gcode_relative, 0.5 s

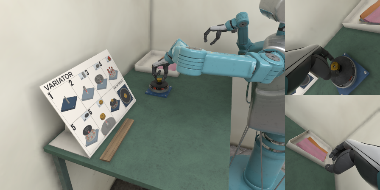R 533 -170 204, 34 5 -94, 93 15 35, 24, tips 15 27 124, 21 66 125, 4 66 125. L 589 270 78, 0 1 -100, -97 -23 -1, 15, tips 12 -25 124, 20 -66 125, 6 -44 69. Base. Camera -22 1084 565, 58 -64 -50, -74 -67 0

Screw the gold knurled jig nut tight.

T2 G91 G1 X0.0 Y0.0 Z0.0 A0.0 B0.0 C0.0 S0.5
T2 M100 (thumb) -10.4 4.0 2.2
T2 M100 (index) 9.5 -3.1 3.1
